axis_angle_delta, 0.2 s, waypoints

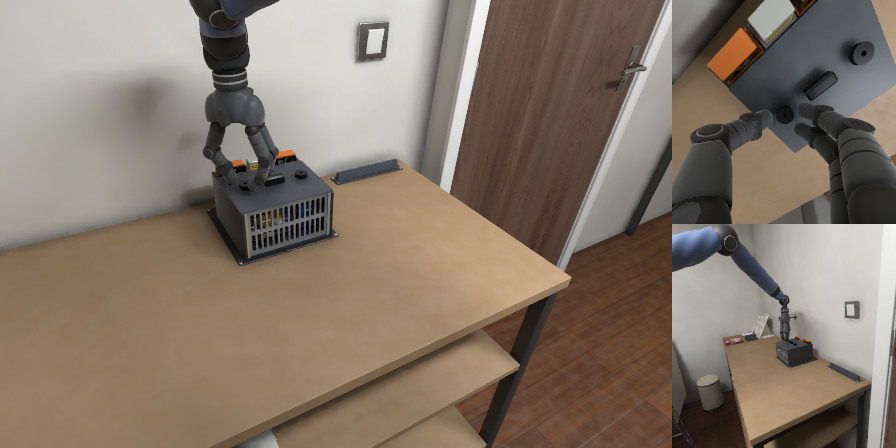R 953 13 955, -4 -4 -100, -70 -71 5, 29, tips 0 -27 176, 15 25 178, -15 25 178. Base. Camera 187 274 1388, 70 -44 -56, -51 -86 4

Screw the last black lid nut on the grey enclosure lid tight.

position: -0.1 0.1 0.0; rotation: 0.00 0.00 1.00 24.5; gripper: 2.9; thumb: 0.0 0.0 0.0; index: 0.0 0.0 0.0; middle: 0.0 0.0 0.0
base: 0.0 0.0 0.0
